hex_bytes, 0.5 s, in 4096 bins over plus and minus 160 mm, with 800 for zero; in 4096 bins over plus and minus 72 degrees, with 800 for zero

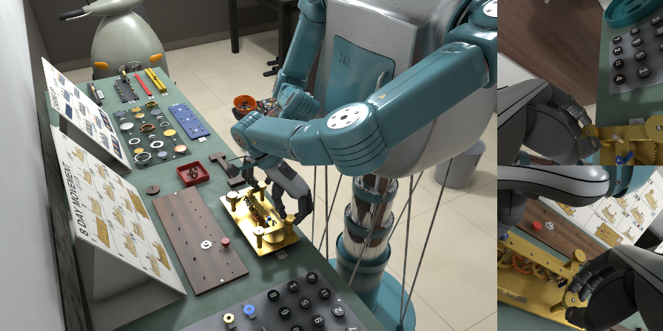R 8 635 797, 1 100 0, -98 1 -19, 15, tips 11 31 123, 24 61 125, 6 61 125. L 72 636 672, 1 100 1, -88 0 48, 14, tips 21 -32 124, 24 -64 126, 5 -59 124. Base. Camera 717, -2 59 81, 100 4 0

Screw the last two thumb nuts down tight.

8007FF7FC7FB7F47A3CC978670584F81B8848298068AA8427F88047FF7F48067ABCE086D90485A81B75382B7F37AA820800800800
